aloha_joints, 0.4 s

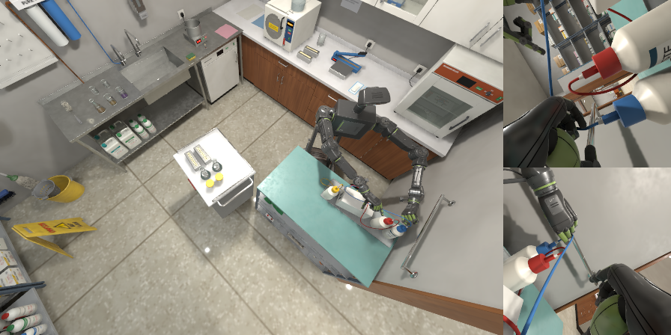R joints 97 -8 -105 45 -117 11 -162, 702 198 244, 65 24 -72, 31 78 54, 71, tips 15 -12 123, 16 105 124, 6 43 74, -10 40 66, -21 39 60. L joints 85 59 -93 65 52 8 -41, 736 454 238, 90 42 -14, -43 89 -12, 16, tips 17 -25 106, 18 -68 107, 6 -44 74, -10 -40 66, -22 -39 59. Torso joints 430. Base. Camera 1135 -527 1513, -39 -9 -91, -24 97 1
[1.484, 1.024, -1.629, 1.142, 0.910, 0.137, -0.722, 0.17, 0.017, -0.025, 0.106, 0.018, -0.068, 0.107, 0.006, -0.044, 0.074, -0.010, -0.040, 0.066, -0.022, -0.039, 0.059, 1.698, -0.133, -1.833, 0.792, -2.044, 0.197, -2.820, 0.74, 0.015, -0.012, 0.123, 0.016, 0.105, 0.124, 0.006, 0.043, 0.074, -0.010, 0.040, 0.066, -0.021, 0.039, 0.060, 0.430, 0.000, 0.000, 0.000]

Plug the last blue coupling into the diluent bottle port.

[1.486, 1.065, -1.608, 1.200, 0.909, 0.115, -0.728, 0.18, 0.017, -0.024, 0.107, 0.017, -0.068, 0.108, 0.006, -0.044, 0.075, -0.010, -0.040, 0.066, -0.021, -0.039, 0.059, 1.697, -0.131, -1.832, 0.795, -2.048, 0.198, -2.818, 0.74, 0.015, -0.012, 0.123, 0.016, 0.105, 0.124, 0.006, 0.043, 0.074, -0.010, 0.040, 0.066, -0.021, 0.039, 0.059, 0.431, 0.000, 0.000, 0.000]
